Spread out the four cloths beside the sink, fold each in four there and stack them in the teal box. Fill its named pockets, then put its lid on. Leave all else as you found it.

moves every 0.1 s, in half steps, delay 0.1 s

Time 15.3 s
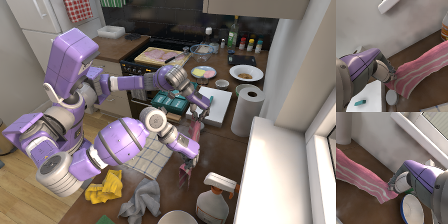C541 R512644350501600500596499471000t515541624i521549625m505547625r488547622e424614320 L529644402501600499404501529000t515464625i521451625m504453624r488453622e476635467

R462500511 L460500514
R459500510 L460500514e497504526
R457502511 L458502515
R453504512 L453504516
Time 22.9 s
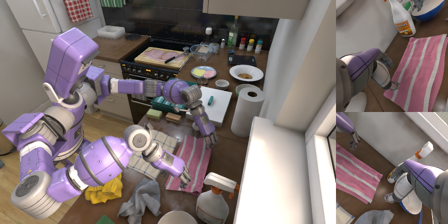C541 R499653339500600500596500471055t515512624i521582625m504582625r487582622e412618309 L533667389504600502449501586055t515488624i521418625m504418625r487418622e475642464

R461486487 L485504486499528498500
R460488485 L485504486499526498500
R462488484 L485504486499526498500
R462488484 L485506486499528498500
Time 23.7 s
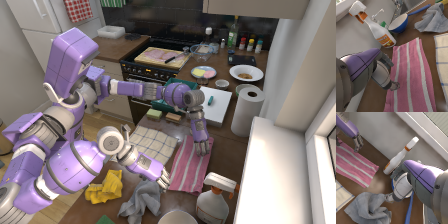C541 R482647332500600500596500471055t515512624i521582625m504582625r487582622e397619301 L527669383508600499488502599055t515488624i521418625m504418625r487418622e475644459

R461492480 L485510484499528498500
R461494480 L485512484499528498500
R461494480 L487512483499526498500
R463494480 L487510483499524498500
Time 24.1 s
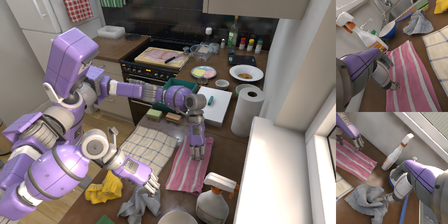C541 R473645328500600500596500471055t515512624i521582625m504582625r487582622e389620298 L524672379509600497510502600055t515488624i521418625m504418625r487418622e474644454

R467496481 L487510485499522498500
R473498485 L490510488500520500500
R480500489 L493508492500514500500
R485500492 L496504493500510500500
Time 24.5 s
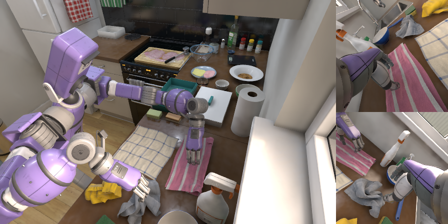C541 R467644325500600500596500471055t515512624i521582625m504582625r487582622e382621296 L521674376509599495525502597055t515488624i521418625m504418625r487418622e473644449

R492500494 L497504497500506500500
R497500497
hold
hold
L500504500
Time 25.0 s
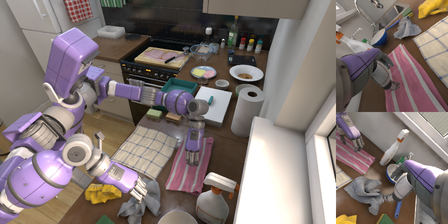C541 R465644324500600500596500471055t515512624i521582625m504582625r487582622e380622296 L521675376509599495529502596055t515488624i521418625m504418625r487418622e473643447

L498510501502502499500
L498516501
L496522501501502502500
L496524501501502504500
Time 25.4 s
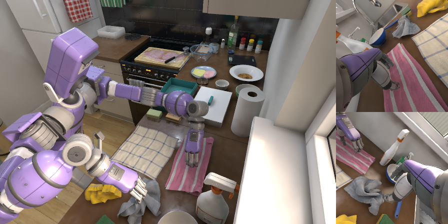C541 R465644324500600500596500471055t515512624i521582625m504582625r487582622e380622296 L520677376509599496530502595055t515488624i521418625m504418625r487418622e473644447

L496524501501502504500
L496522499501502502500
L496520501501502502500
L498514501
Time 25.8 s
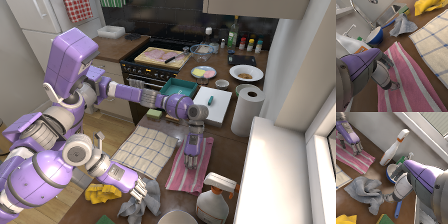C541 R465644324500600500596500471055t515512624i521582625m504582625r487582622e380622296 L519682376507600496531502595055t515488624i521418625m504418625r487418622e473647446

L498510501
L500506500500502500500
hold
Li500501500
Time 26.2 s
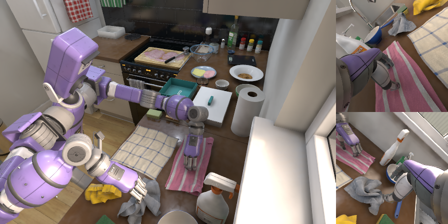C541 R465644324500600500596500471055t515512624i521582625m504582625r487582622e380622296 L519684376506600496532502595055t515488624i521418625m504418625r487418622e472647446

hold
Lt500497500i500503500m500503500r500503500
Lt500495500i500505500m500505500r500505500
Li500505500m500505500r500505500
Lt500495500i500505500m500505500r500505500
Lt500496500i500505500m500505500r500505500
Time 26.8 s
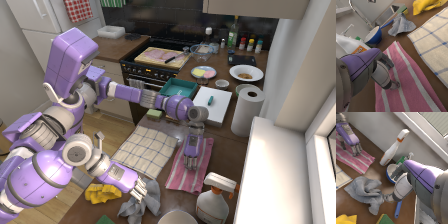C541 R465644324500600500596500471055t515512624i521582625m504582625r487582622e380622296 L519684376506600496532502595049t515486624i521421625m504422625r487422622e472647446

Lt500496500i500505500m500505500r500506500
Lt500496500i500505500m500505500r500506500
Lt500496500i500505500m500505500r500506500
Lt500496500i500505500m500505500r500506500
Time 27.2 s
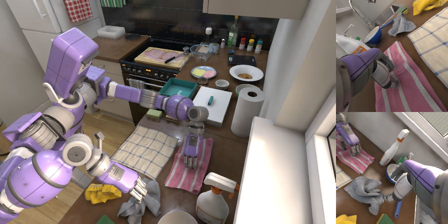C541 R465644324500600500596500471055t515512624i521582625m504582625r487582622e380622296 L519684376506600496532502595040t515482624i521426625m504428625r487429622e472647446

Lt500496500i500505500m500505500r500506500
Lt500495500i500505500m500505500r500506500
Lt500495500i500505500m500505500r500506500
Lt500495500i500505500m500505500r500506500
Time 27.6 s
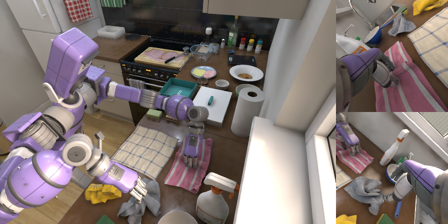C541 R465644324500600500596500471055t515512624i521582625m504582625r487582622e380622296 L519684376506600496532502595028t515477624i521432625m504435625r487437622e472647446

Lt500495500i500505500m500505500r500506500
Lt500495500i500505500m500505500r500506500
Lt500495500i500506500m500505500r500506499
Lt500494500i500506500m500505500r500506499
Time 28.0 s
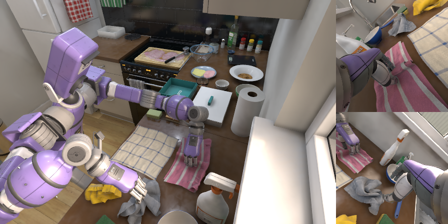C541 R465644324500600500596500471055t515512624i521582625m504582625r487582622e380622296 L519684376506600496532502595019t515473625i521437626m504441625r487444622e472647446

Lt500494500i500506500m500505500r500506500
Lt500494500i500506500m500506500r500505500
Lt500494500i500506500m500506500r500504500
Lt500494500i500506500m500506500
